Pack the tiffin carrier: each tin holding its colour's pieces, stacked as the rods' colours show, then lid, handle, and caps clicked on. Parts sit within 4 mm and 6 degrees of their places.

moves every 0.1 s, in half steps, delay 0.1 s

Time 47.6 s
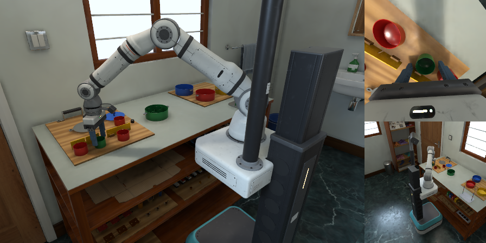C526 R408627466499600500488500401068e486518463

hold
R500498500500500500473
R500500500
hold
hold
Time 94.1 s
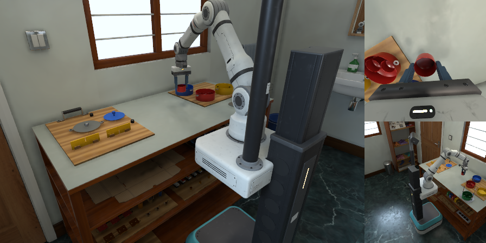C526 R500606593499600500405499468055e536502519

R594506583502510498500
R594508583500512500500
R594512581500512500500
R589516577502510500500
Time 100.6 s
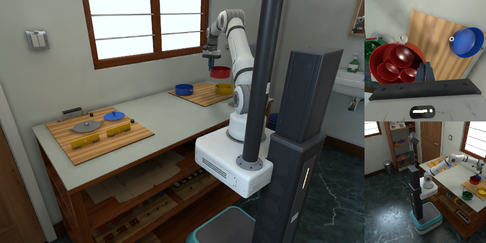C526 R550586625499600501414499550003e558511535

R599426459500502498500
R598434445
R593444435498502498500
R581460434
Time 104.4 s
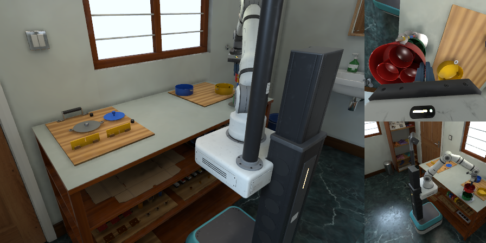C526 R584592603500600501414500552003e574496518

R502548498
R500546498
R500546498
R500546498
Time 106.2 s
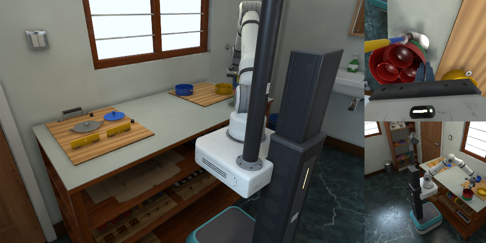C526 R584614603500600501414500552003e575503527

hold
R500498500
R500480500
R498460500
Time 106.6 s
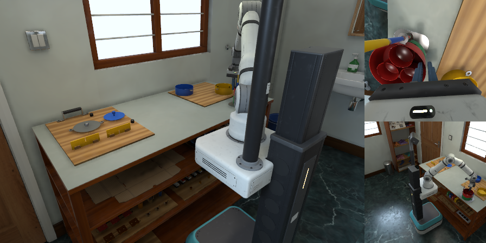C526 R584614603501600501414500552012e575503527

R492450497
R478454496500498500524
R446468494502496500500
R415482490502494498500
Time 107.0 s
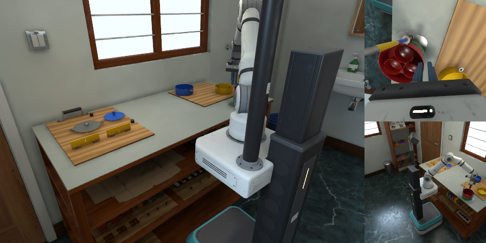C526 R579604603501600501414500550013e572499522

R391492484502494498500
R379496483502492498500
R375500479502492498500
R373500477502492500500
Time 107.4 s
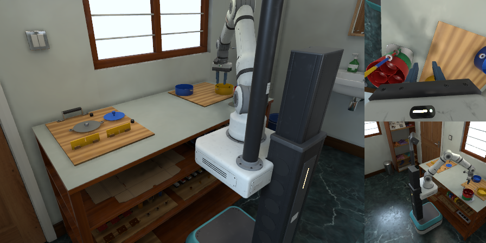C526 R557603600502600503411501546036e564496519

R374502475504492500500
R374504473504492500500
R376506471502492500500
R376506471502492500500
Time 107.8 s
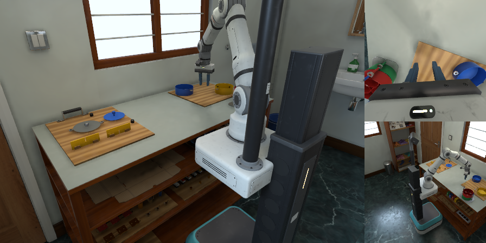C526 R530603594502600506409500541036e552495516

R376506469502492500500
R376506467504492500500
R376508465504492500500
R378508463504492500500
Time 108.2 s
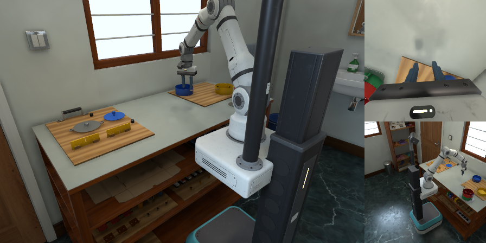C526 R504605587503600508407500536036e541497513

R379510461502492498500
R379510459502492500500
R379510457504492500500
R381510455504490500500
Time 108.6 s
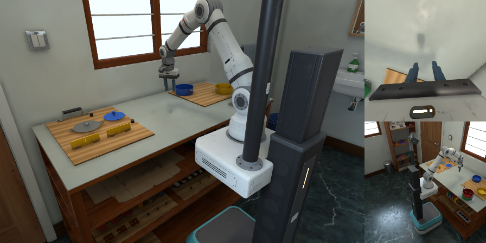C526 R478607578503599510405500530036e528500511

R381510453502490500500
R381512453502492500500
R383514451504492500500
R384514447504492500500
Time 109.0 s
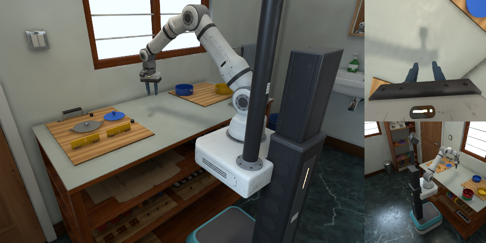C526 R452609568503599513403500524036e514506508

R384514445504492500500
R384516445502492500500
R386518446502492500500
R388518444504492500500
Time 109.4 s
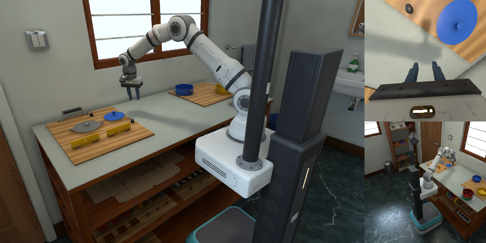C526 R425613555503599515402500518036e497519502

R396520444504492502500
R407522449502494502500
R433524463502496500500
R458522477502496500500
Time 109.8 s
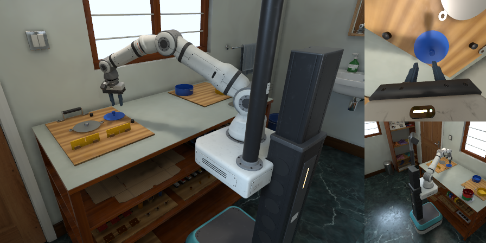C526 R405618545502598518401500513036e485533498

R481512489
hold
R500498500
hold
hold
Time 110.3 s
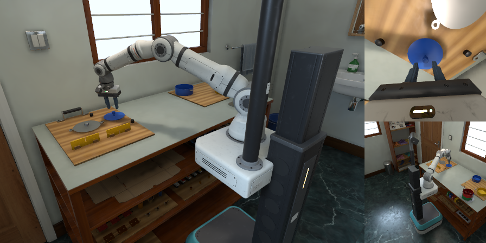C526 R403619543501598518401499512036e483535497

hold
R500500502
hold
R500500502
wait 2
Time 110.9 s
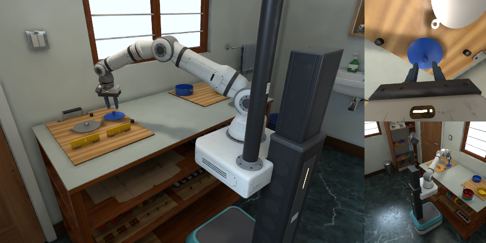C526 R403619543501598518401499512036e483535497

R500518500
R500536500
R500542500
R500534500
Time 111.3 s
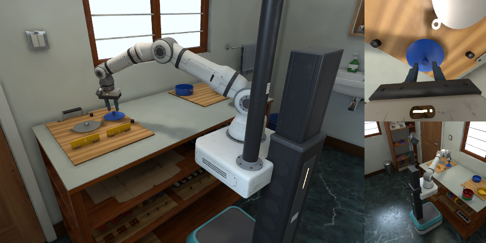C526 R403624544502598518401499512036e483537498

R500518498
hold
R500500500
R502500500500500500473
hold
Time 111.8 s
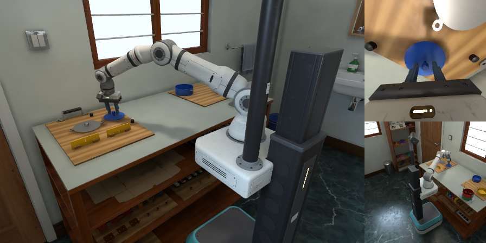C526 R403627543501598518401499512036e482539498

R500500500
hold
hold
hold
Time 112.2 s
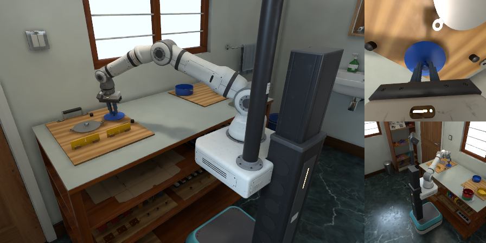C526 R403628543501598518401499512017e482539498

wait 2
R513488511
R528476528
R550468552
R567468569
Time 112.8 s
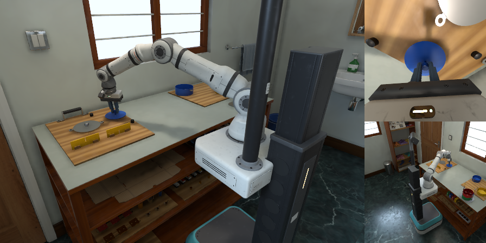C526 R405626546501598518401499512017e484536499

R582470582
R590472589
R592474591
R591478593
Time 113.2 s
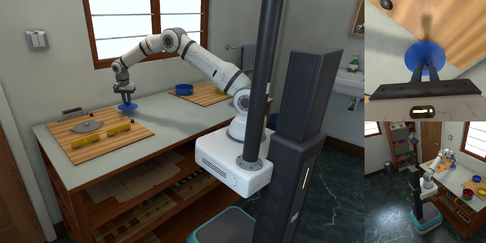C526 R422620563501598518401499512017e494527507

R591480593
R591480593500498500500
R591480593
R591484593
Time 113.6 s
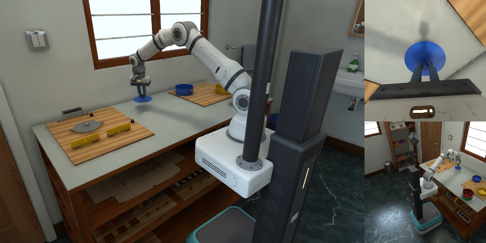C526 R441615583501598518401499511017e504522516

R591484593
R592486591
R591486593
R591488593
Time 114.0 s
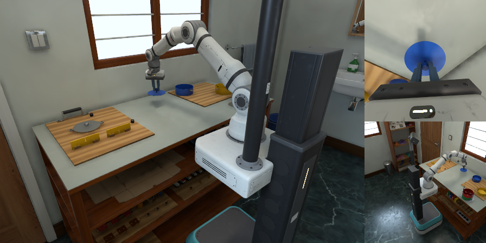C526 R463612605501598518401499511017e517522528

R591490593
R591492593
R591492595500498498500
R591496593
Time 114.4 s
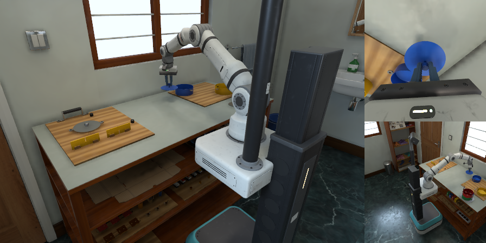C526 R482610625501598518401500511017e526529538

R586500587
R577504578
R556510558
R537514537
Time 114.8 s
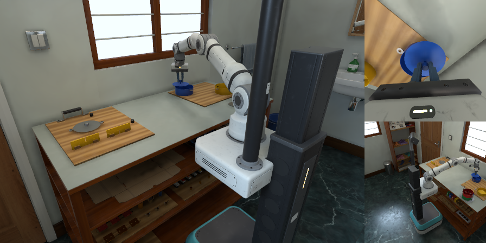C526 R498610641502598517401500510017e532539546

R517508517
hold
hold
R500500498
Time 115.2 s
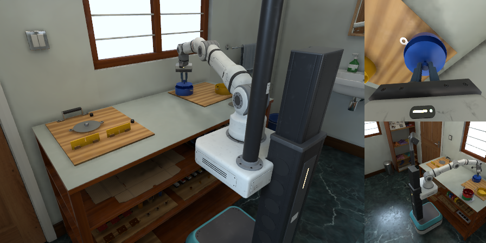C526 R503612647502598518401500510017e534546549

hold
R500500498
R498510498
R498524500
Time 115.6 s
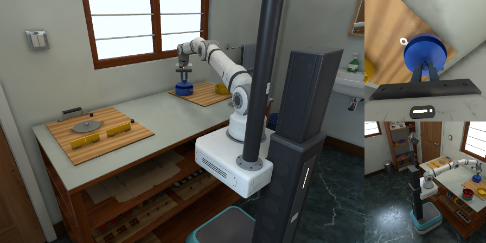C526 R503613646502598518401501510017e534545549

R500536500
R500542500
R502542498
R502540498
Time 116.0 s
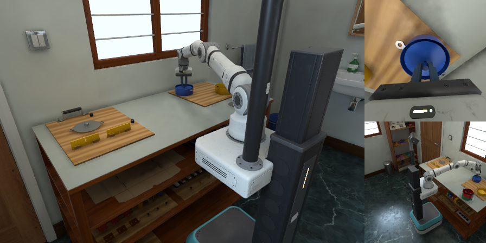C526 R503621646502598518401501510017e534548550

R500532500
R500522500
hold
hold
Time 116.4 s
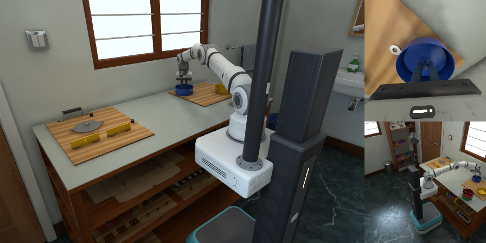C526 R503627646502598518401500510017e533550551

hold
hold
R500502498500500500514
hold
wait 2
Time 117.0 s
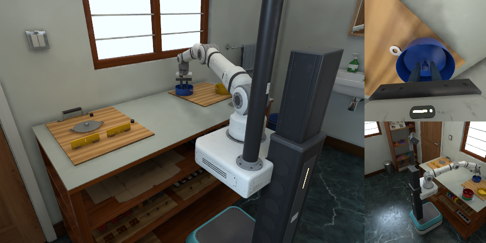C526 R503627646502598518401500510030e533550551

R500498500
hold
R500486500
R500464500
R504448500500498500500
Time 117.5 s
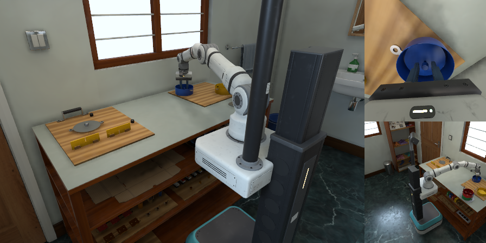C526 R503625646502598518401500510031e533550551

R514446503500494500500
R536458507500484500483
R563474511500470500500
R574494509500466500500
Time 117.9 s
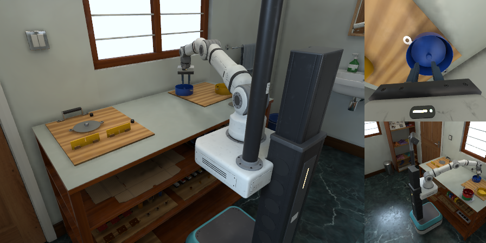C526 R508615647501598518400501502027e536544550

R560508508500472502500
R534512504500484500500
R516506503500494500500
R504500500
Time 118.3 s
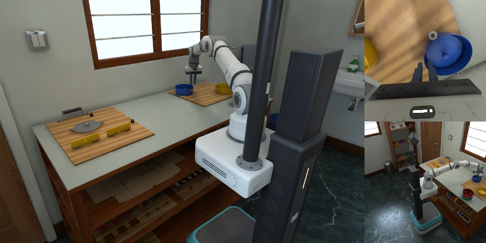C526 R518617649497598518401500485014e543541550

hold
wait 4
R498500498
hold
hold
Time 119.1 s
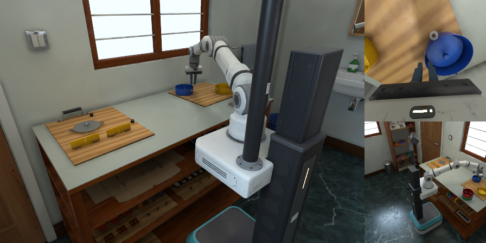C526 R518617649497598518401500485014e543540550

hold
R500520500
R500540500
R500546500
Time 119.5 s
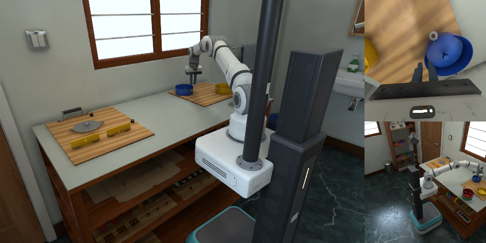C526 R518618649497598518401500485014e543541551

R500536500
R500520500
hold
hold
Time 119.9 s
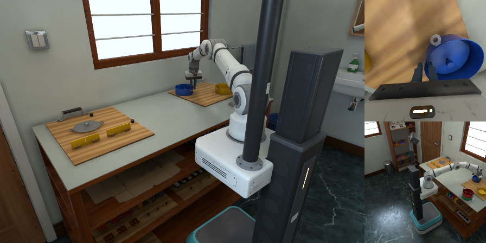C526 R518626649497598518401500485014e543544552

R502498500500498500486
hold
R500500500500500500500
hold
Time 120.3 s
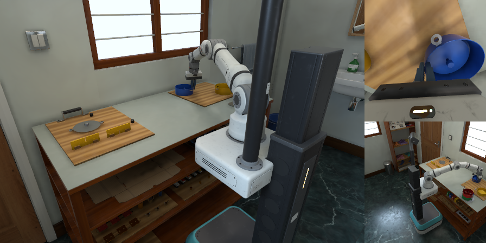C526 R518626649497598518401500484004e543544552

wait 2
R508486499500496500500
R516472497500492500500
R532454498500484502500
R544446497500478502500
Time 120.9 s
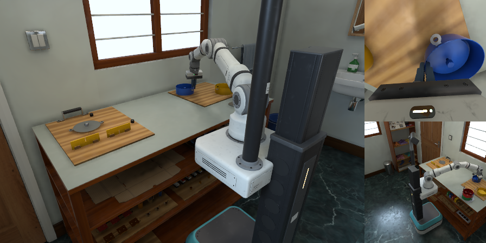C526 R520624649498598518402501481004e544542551

R558440496500472502500
R565438491500468502500
R567436489500466502500
R567438487500466502500
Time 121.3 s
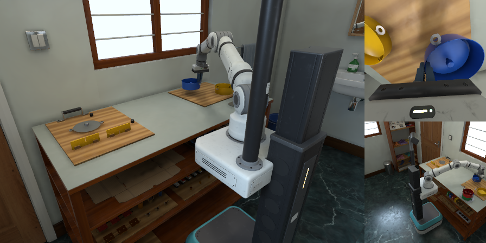C526 R533611648493598517409501459004e553531548

R565440485500466500500
R566444481500466500500
R566444479500466502500
R564446477498464502500
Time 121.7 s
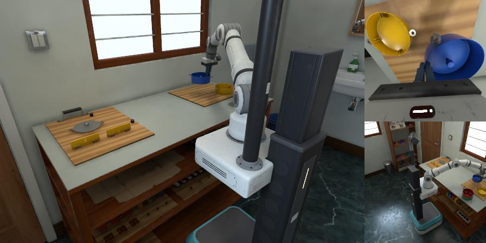C526 R545600645490598515420501440004e559525545

R562446474498464500500
R560448472500464500500
R560448468500466502500
R561448466498466502500
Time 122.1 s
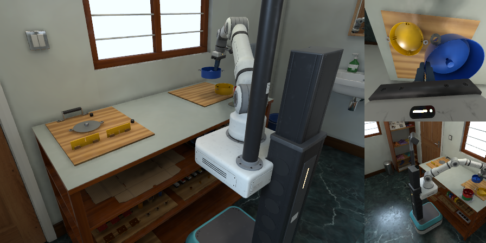C526 R559589640487598512439501421004e567518541

R559450464498464500500
R559452462500464500500
R557454458500464500500
R555454456498464500500
